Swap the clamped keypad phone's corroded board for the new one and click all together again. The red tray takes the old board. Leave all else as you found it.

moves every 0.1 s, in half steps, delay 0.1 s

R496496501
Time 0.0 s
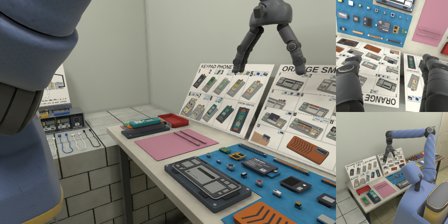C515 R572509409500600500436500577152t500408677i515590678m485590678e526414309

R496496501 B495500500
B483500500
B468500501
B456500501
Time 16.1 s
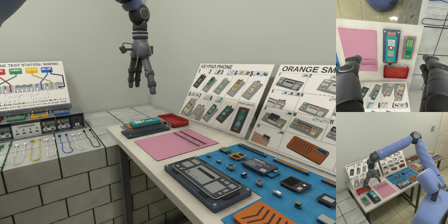C515 R475528465498600503450497586151t500412677i515586679m485586679e495415356

R498560502t500509499i500490499m500490499
R498572500498502498500t500507500i500489500m500489500
R498572500t500506500i500489500m500489500e520536525
R498558500t500506500i500488500m500488500e517530520
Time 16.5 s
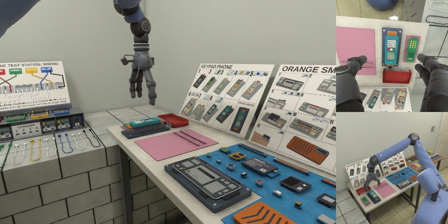C515 R476542465499600501451498587124t500424677i515572678m485572678e499421361

R496542501t500507500i500489500m500489500e516524512
R498528500t500507500i500489500m500489500
R498520498t500508500i500488500m500488500
Rt500508500i500488500m500488500
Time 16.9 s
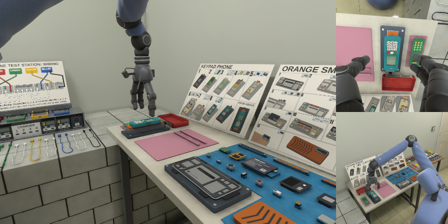C515 R476551465499600501451498587104t500432677i515558678m485558678e501425363

Rt500509500i500488500m500488500
Rt500509500i500488500m500488500
R496498501t500509500i500495500m500495500
Rt500509500i500495500m500495500
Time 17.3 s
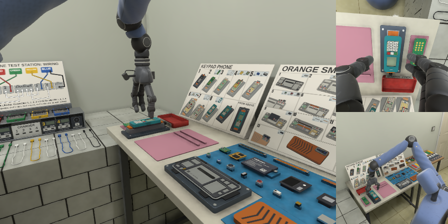C515 R476552465499600502451498587079t500442677i515544678m485544678e501425363

Rt500509500i500496500m500496500
R498500500t500511500
R498510502t500503499i500497499m500497499
R496522503t500513498i500488498m500488498
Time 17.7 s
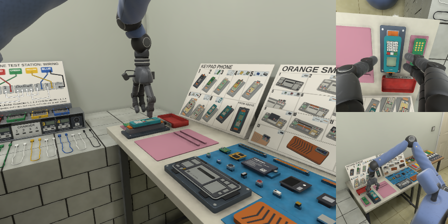C515 R476552465499600502451498587064t500454677i515540678m485540678e502426364

R496526503500498500500t500501500i500499500m500499500
R496526501t500511498i500493499m500493499
R498526500t500499501i500505501m500505501
R498526500e509516507
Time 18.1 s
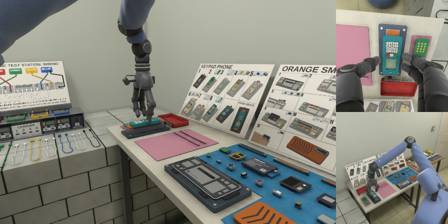C515 R475558465499600501450498586051t500461676i515535677m485535677e504430366

R498520500e507512505
R496514501e507510505
R496508501e507510503
R498504500i500501500m500501500e504508501
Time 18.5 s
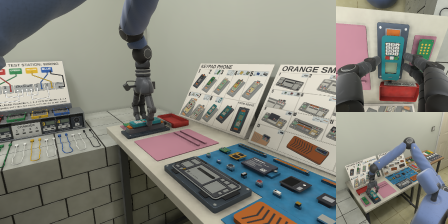C515 R475563465499600502450498586057t500459677i515539678m485539678e504431367

Re504506499
R498498500
hold
hold
Rt500505500i500495500m500495500
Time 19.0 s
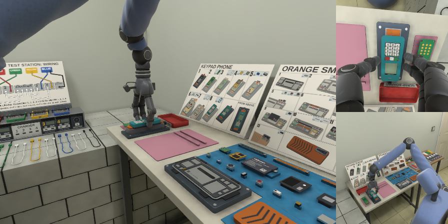C515 R476563465499600502450498586058t500459677i515539678m485539678e504432367

hold
Rt500505500i500495500m500495500
Rt500500499i500495500m500495500
R496498501i500495500m500495500
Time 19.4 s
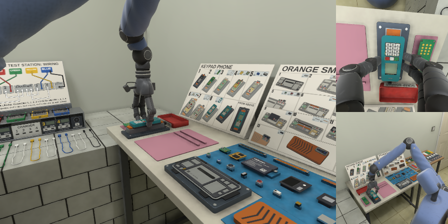C515 R476563465499600501450498586050t500462677i515535678m485535678e504432367

Rt500502500i500499500m500499500
Rt500515497i500492498m500492498
Rt500526493i500485496m500485496
Rt500532489i500478493m500478493
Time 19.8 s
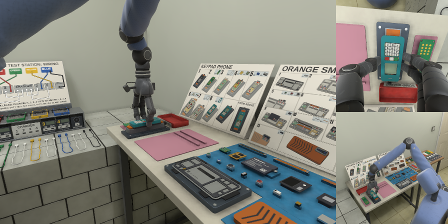C515 R476563465499600502450498586047t500464677i515533678m485533678e504432367

R496494501
R496490501i500477493m500477493
R496488501
R498488500
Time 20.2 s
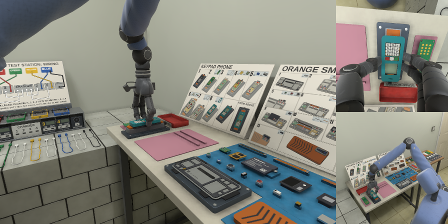C515 R475562465499600502450498586045t500465676i515533678m485533678e504431367

R498492500
R498490500
R498490500
R498488500
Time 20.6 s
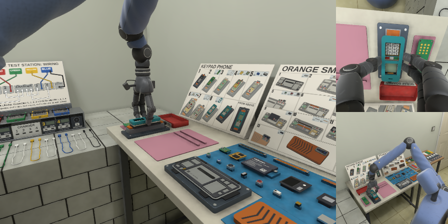C515 R475561465499600502450498586045t500465676i515533678m485533678e504430366

R498486500
R500484498
R507488493500494500500
R520494487500484500500e504494483
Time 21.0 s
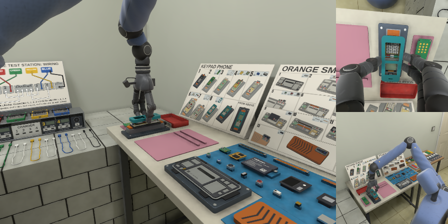C515 R476558465499600502448498586045t500465676i515533678m485533678e504429365

R537498478500472500500e508492473
R548498471500460500500e509490464
R556498465500448500500e510490460
R559496463500438500500e507486463
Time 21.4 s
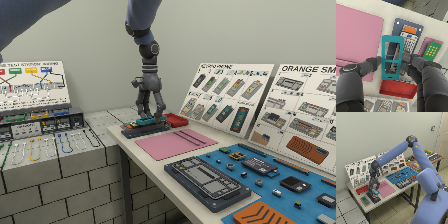C515 R486558459498600501427498568045t500465676i515533678m485533678e505427358

R559496465500436500500e511492464
R556498467500436498500e525514464
R556498467500436498500e527522464
R554498468500436498500e531528463
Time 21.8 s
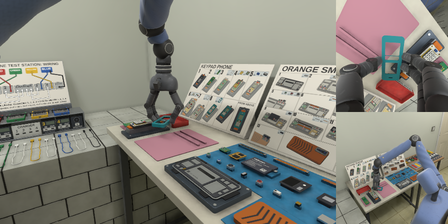C515 R500558450497600500402497522045t500465676i515533678m485533678e509428349

R554496468500436498500e527522466
R556498465500436498500e532528467
R559504465500436500500e537540464
R558514465500438500500e536544468
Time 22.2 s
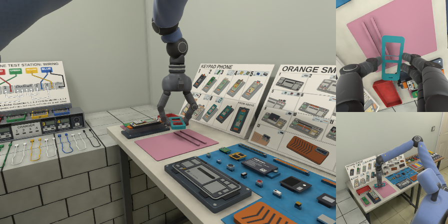C515 R511559444497600500402497480045t500465676i515533678m485533678e516433341

R548528471500448498500e524532482
R533538479500458498500e523536493
R515536490498474498500e524542500
R503528495500488498500e523542503
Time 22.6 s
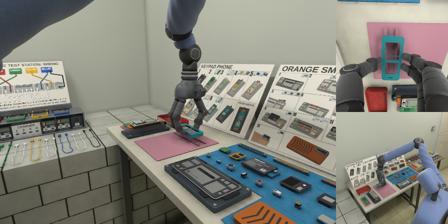C515 R519566439497600498413497452045t500465676i515533678m485533678e521441338

R498518500
R496512501
R496506501
hold
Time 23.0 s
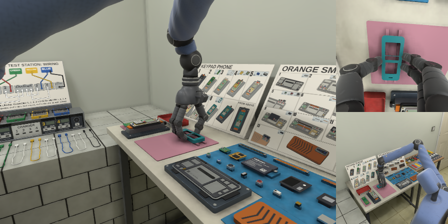C515 R519569439498600499413498450045t500465676i515533678m485533678e522444338

hold
R498498500
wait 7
Rt500527492i500479494m500479494
Rt500512497i500490498m500490498
Rt500499500i500501500m500501500
Rt500498500i500502500m500502500
R498498500t500497500i500503500m500503500
Rt500497500i500503500m500503500
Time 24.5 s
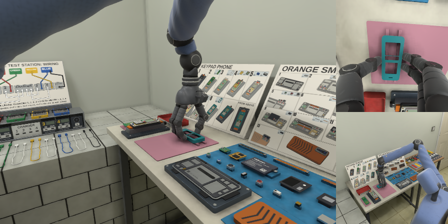C515 R519569439498600499413498450050t500463676i515535678m485535678e522444338

Rt500497500i500503500m500503500
Rt500498500i500503500m500503500
hold
R496494501
R496492499i500501500m500501500
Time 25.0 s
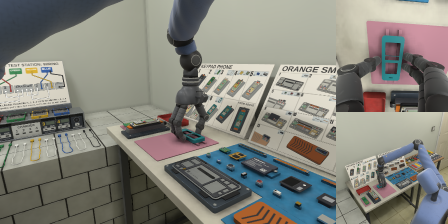C515 R519569439498600499413498450056t500460676i515539678m485539678e522444338

R496484499
R498476498
R498478500
R498488500
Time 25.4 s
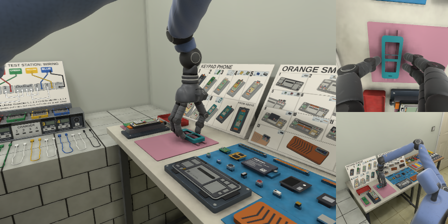C515 R519565439498600499413498450057t500460676i515539678m485539678e522442336

hold
hold
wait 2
Rt500495502i500505501m500505501
Rt500481505i500519504m500519504
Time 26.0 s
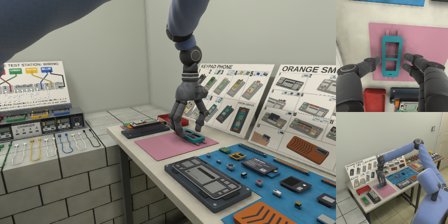C515 R519565439498600499413498450058t500459677i515540678m485540678e522442337

Rt500466504i500531503m500531503
Rt500456499i500542499m500543499
Rt500468497m500531498
Ri500522496m500522496
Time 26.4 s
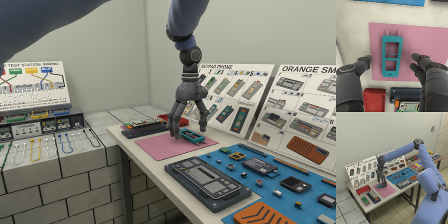C515 R519565439498600499413498450131t500421680i515575681m485576681e522442337

Rt500490497i500510498
hold
Rt500499499i500499500m500500499
R496488501t500510500i500489500m500490500
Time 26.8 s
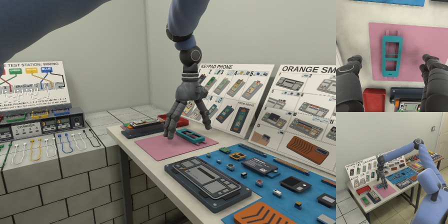C515 R519565439498600499413498450152t500407677i515590678m485589678e522442337

R496478501t500513500i500488500m500488500
R488462504500510500500t500511500i500489500m500488500
R479450509500524500500t500509499i500490499m500489499
R458454518498540500500t500507500i500489500m500489500e490486514
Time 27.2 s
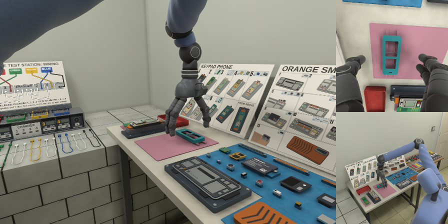C515 R518560440498600499411498455133t500421677i515577679m485576678e520440336

R435468528498556498500t500506500i500489500m500489500e492494527
R426484533498564498500t500506500i500488500m500488500e497506535
R428494533500566500500t500507500i500489500m500488500e499514535
R430498531500566500500t500508500i500489500m500488500
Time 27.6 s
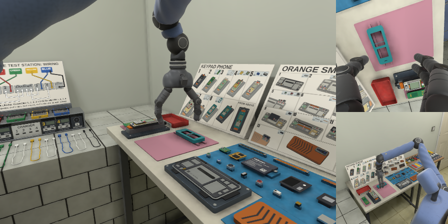C515 R503555446499600499400499501108t500430677i515561678m485560678e519439342

R431498528500566500500t500508500i500488500m500488500
R432496530500566500500t500509500i500488500m500488498
R432498530500566500500t500509499i500488495m500488493e482490541
R428498531500566500500t500510499i500488489m500488487e474478542
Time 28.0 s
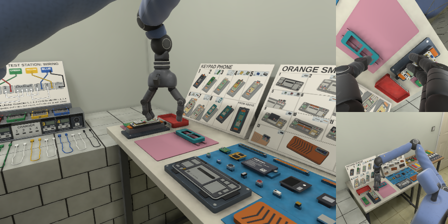C515 R491555452499600500409499542087t500439677i515549678m485548677e517440351

R426496531500566500500t500510500i500487483m500487484e480492545
R428498531500560500500t500510499i500489486m500489488e489510546
R432498530500552500500t500512492i500490492m500490494e491514546
R443502525500538502500t500512487i500497497m500497498e493514537
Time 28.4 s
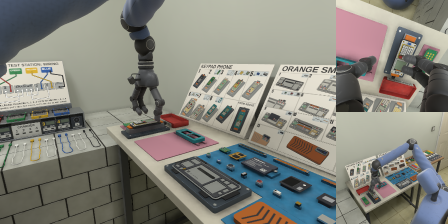C515 R477555459500600500437500578060t500450676i515533661m485532661e512439361

R460506516500524502500t500512484i500495500m500496500
R479510507t500511489i500497500
R492512503502502500500t500509494i500497500
R498514500t500504501m500499500
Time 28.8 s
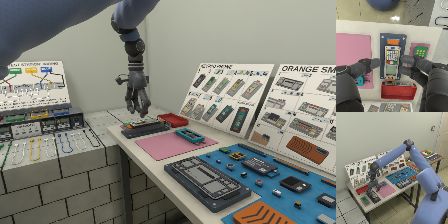C515 R470556462500600500450500587039t500466659i515528660m485528660e512441365

R498514500500500500500t500500503i500495498m500495498
R498512500t500497500i500499500m500499500
R496508501t500503498m500501500
R498504500m500502501
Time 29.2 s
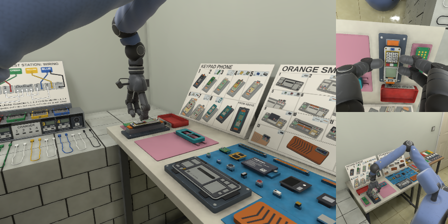C515 R470560462500600500450500587035t500467660i515526660m485525659e512443366

R498500500
Ri500501500
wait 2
R496502501
R496506501
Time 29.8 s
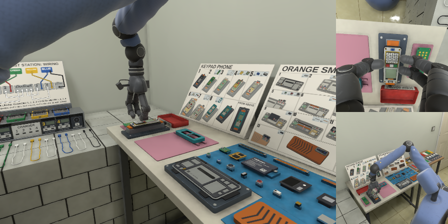C515 R470560462500600500450499587033t500471659i515527660m485527660e513443366

R496510499
R498510498
R498510500
R498510500
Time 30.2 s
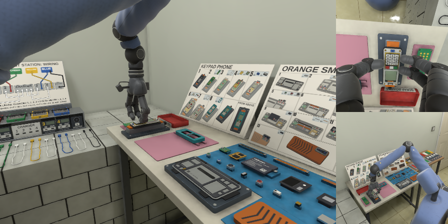C515 R470563462500600500450499587033t500471659i515527660m485527660e513445367

R498510500
R498508500
R498504500
hold
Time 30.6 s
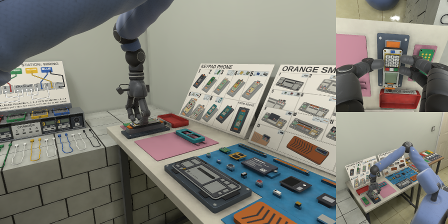C515 R470565462500600501450499587033t500471659i515527660m485527660e514446367

hold
Rt500505500i500495500m500495500
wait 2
Rt500500499i500499499m500499499
Rt500502498i500498498m500498498
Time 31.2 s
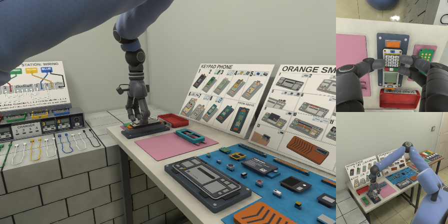C515 R470565462500600501450499587030t500473659i515525661m485525661e514446367

hold
Rt500503499m500497499
R498498498i500497500
R498496498
R498492500
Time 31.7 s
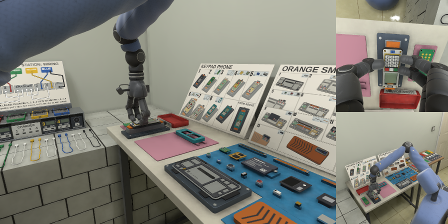C515 R470565462500600500450499587030t500473659i515525660m485525660e514446367

R498486500
R498480498e497488492
R503478493
R519484481
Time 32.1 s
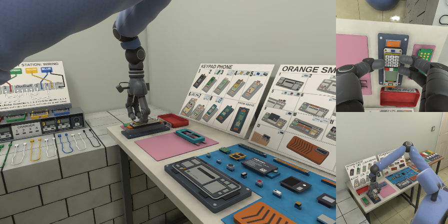C515 R470562461500600501450499587030t500473659i515525660m485525660e513443365

R539490464
R555496449e527504437
R564498440e529504425
R567498435e529506421
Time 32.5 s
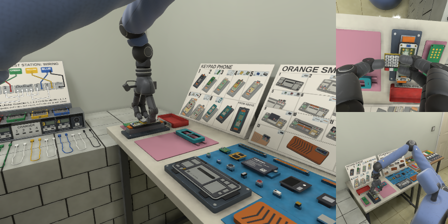C515 R481561451499600501450499587030t500473659i515525660m485525660e518443353

R571496435e528506417
R571496433e524508420
R571500435e523512422
R570514437e522518428
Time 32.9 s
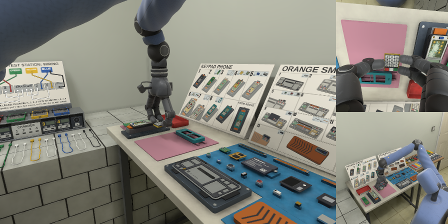C515 R497561437499600501450499587030t500473659i515525660m485525660e523445335

R559526447e521524440
R542540459e520530461
R523542476e516530484
R509538491e512524496
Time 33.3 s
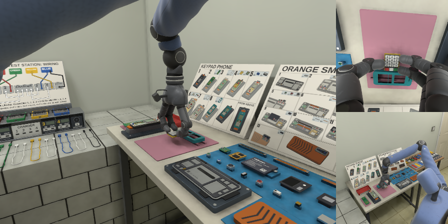C515 R507570428499600500450499587030t500473659i515525660m485525660e527450326

R500526498
R498518500
R498512500
R498506500
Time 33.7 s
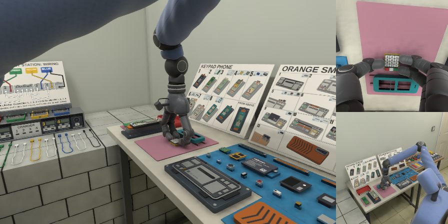C515 R507574428499600500450499587030t500473659i515525660m485525660e528453327

hold
R496498501
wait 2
Rt500502499i500498499m500499500
Rt500501500i500499500
Rt500499500i500501500m500501500
Rt500497500i500503500m500503500
Rt500496500i500505500m500505500
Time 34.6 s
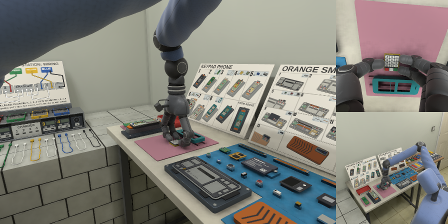C515 R507574428499600500450499587033t500471659i515526660m485527660e528453327

Rt500495500i500506500m500505500
Rt500497500i500504500
hold
hold
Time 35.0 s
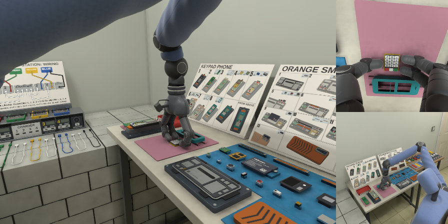C515 R507574428500600500450499587041t500467659i515531661m485531660e528453327

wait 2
R498494500
R498488500
R498480500
R494468503
R488452512
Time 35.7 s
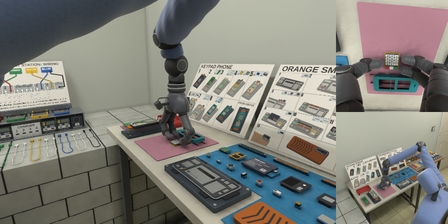C515 R507571428499600500450499587041t500467659i515531661m485531660e528451326

R478444530e485470518
R462448554500500500500e479468548
R449458576e477476574
R438476588e479488588
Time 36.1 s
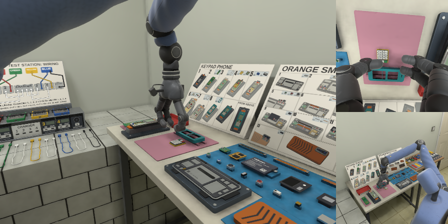C515 R500560438500600501450499587041t500467659i515531661m485531660e523445336

R437492590e477498592
R435498591502500502500e475502593
R438498586
R446496575
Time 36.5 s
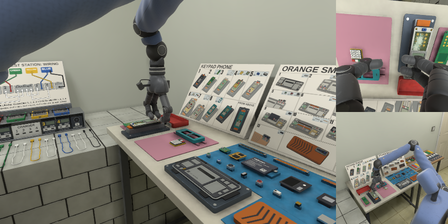C515 R487560457499600501450499587041t500467659i515531661m485531660e517444356

R456498561
R470498543
R480498527
R488502514
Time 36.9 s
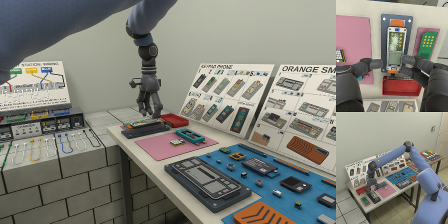C515 R481560467499600501450499587041t500467659i515531661m485531660e514445366

R494504503e499502504
hold
R498498500
hold
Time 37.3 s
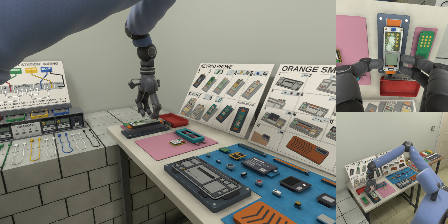C515 R480561468499600502450498587041t500467659i515531661m485531660e513444366

R498498500
R498500500
R498506500
R498512500
R498512500
R498510500
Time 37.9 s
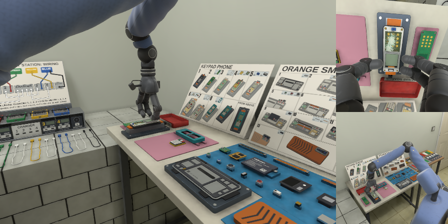C515 R480563468499600502450498587041t500467659i515531661m485531660e514446367

R496506501
R496504501
hold
hold
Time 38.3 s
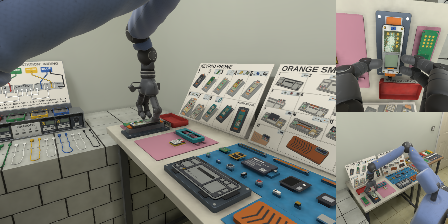C515 R480564468499600502450498587041t500467659i515531661m485531660e514447367

hold
Rt500508500i500494500m500495500
hold
Rm500495500
Rt500499499i500494500m500495500
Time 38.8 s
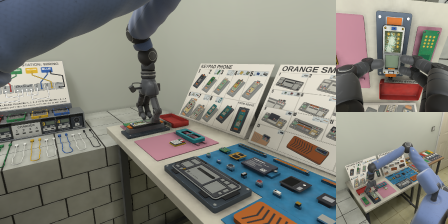C515 R480564468499600502450498587034t500471660i515527661m485527660e514447367

Rt500501498i500498499m500498499
Rt500504497i500496498m500496498
Rt500508496i500495497m500496497
Rm500495498
Rt500509497i500493498m500494498
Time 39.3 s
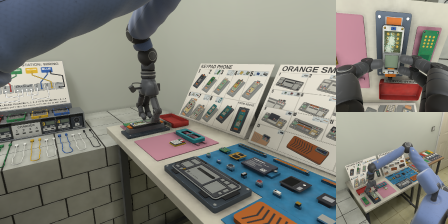C515 R480564468499600502450498587033t500470659i515526661m485526660e514447367

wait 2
Ri500493497
R498498500500502500500
R498498500500508500500
R498498500500510500500
R498498500500510500500
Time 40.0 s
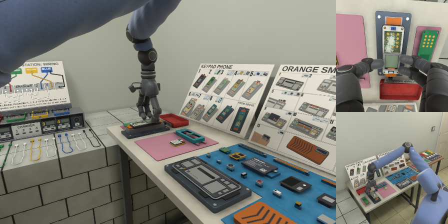C515 R480564468499600502453498588034t500470659i515526661m485527661e514447367

hold
R496496501
R496494501
R498492500500498500500
